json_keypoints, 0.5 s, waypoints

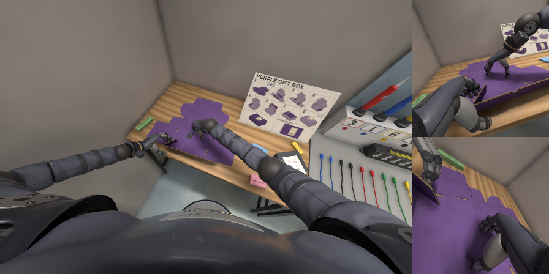R 562 91 17, 0 0 -100, 81 59 1, 75, tips 15 2 124, 21 93 125, 4 91 125, -12 93 122, -28 94 107. L 443 246 56, 9 -54 -84, -94 24 -26, 60, tips 15 -9 124, 21 -85 125, 4 -84 125, -12 -84 122, -28 -86 109. Base. Head 5 59. Camera 116 5 723, 52 5 -85, 9 -100 0
{"right": {"points": [560.9, 90.4, 137.1, 523.1, 62.9, 16.7, 599.9, 119.1, 17.4], "thumb": [14.7, 1.8, 123.8], "index": [21.0, 93.2, 125.5], "middle": [4.0, 90.7, 125.1], "ring": [-12.4, 93.0, 121.6], "little": [-27.9, 94.1, 107.3]}, "left": {"points": [432.5, 310.6, 155.9, 405.9, 255.3, 45.3, 481.1, 236.1, 65.9], "thumb": [15.0, -9.4, 124.3], "index": [21.0, -85.1, 125.2], "middle": [3.7, -84.2, 125.0], "ring": [-12.3, -84.4, 121.6], "little": [-27.8, -86.5, 109.2]}, "base": [0.0, 0.0, 0.000], "head": [0.087, 1.027]}

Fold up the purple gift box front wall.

{"right": {"points": [561.9, 89.0, 128.8, 520.6, 59.5, 9.7, 599.0, 116.4, 7.9], "thumb": [14.5, 1.8, 123.8], "index": [21.0, 92.1, 125.5], "middle": [4.0, 95.7, 127.1], "ring": [-12.4, 93.2, 121.6], "little": [-27.6, 93.6, 107.4]}, "left": {"points": [442.2, 320.9, 156.9, 415.3, 265.6, 46.2, 490.8, 246.2, 67.0], "thumb": [14.5, -9.4, 124.3], "index": [21.4, -86.0, 125.2], "middle": [3.7, -84.0, 125.0], "ring": [-12.3, -84.3, 121.6], "little": [-27.7, -86.3, 109.3]}}
